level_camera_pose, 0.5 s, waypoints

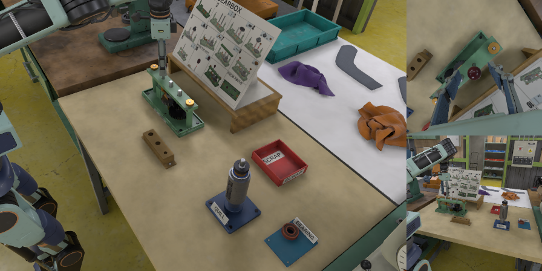R -113 649 995, 0 100 0, -9 0 100, 70. Base. Camera 826, 3 71 70, 100 -5 0
R472662499500600500491500600070 B500500500

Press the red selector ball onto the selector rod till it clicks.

R471652499500600500491500600070
